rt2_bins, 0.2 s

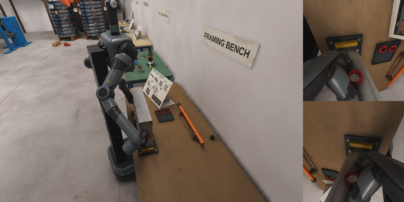R 42 -445 153, 76 65 4, -3 9 -100, 24, tips 18 19 108, 26 72 109, 6 45 63, -14 43 57. L 152 -31 153, 34 -94 3, 7 6 100, 23, tips 18 -19 108, 26 -72 109, 6 -45 64, -14 -43 57. Base. Camera -252 -1154 984, 36 74 -57, 89 -46 -3

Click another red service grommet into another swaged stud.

0 128 128 128 128 128 128 189 128 124 129 128 132 129 128 128 128 128 128 128 128 128 128 128 128 128 189 128 132 128 128 124 129 128 128 128 128 129 128 128 128 128
